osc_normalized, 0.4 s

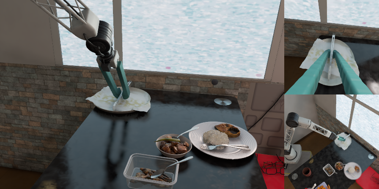R 974 240 799, 44 41 -80, 68 -73 0, 12. Camera 391 -792 1324, 52 75 -41, 83 -56 1

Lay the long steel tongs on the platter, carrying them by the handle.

[0.001, 0.001, -0.004, 0.000, 0.000, 0.000, 0.45]
